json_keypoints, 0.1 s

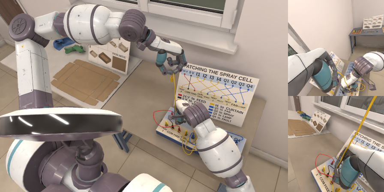R 567 -45 183, -13 21 -97, 87 50 -1, 0, tips 24 46 135, 28 66 137, 8 54 93. L 582 -25 499, -16 -18 -97, -74 67 0, 0, tips 24 -48 134, 28 -66 136, 9 -55 85. Base. Camera 85 -299 1084, 46 42 -78, 54 -83 -14
{"right": {"points": [581.7, -70.3, 299.2, 557.9, -50.1, 182.9, 575.3, -40.2, 182.8], "thumb": [24.3, 46.2, 134.7], "index": [28.0, 65.6, 136.6], "middle": [8.4, 54.3, 93.1]}, "left": {"points": [600.8, -4.1, 615.8, 574.2, -18.6, 499.2, 589.0, -32.0, 499.2], "thumb": [24.1, -48.5, 134.4], "index": [27.6, -65.6, 135.8], "middle": [8.9, -54.5, 85.2]}, "base": [0.0, 0.0, 0.000]}

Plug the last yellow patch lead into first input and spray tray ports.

{"right": {"points": [581.3, -71.2, 300.2, 557.6, -51.1, 183.9, 574.9, -41.2, 183.8], "thumb": [24.4, 51.1, 131.7], "index": [29.0, 59.6, 132.6], "middle": [8.4, 54.3, 89.2]}, "left": {"points": [600.8, -4.1, 615.9, 574.2, -18.6, 499.3, 589.0, -32.0, 499.3], "thumb": [24.2, -52.6, 132.0], "index": [28.3, -61.9, 133.9], "middle": [8.9, -54.7, 84.7]}, "base": [0.1, 0.0, 0.000]}
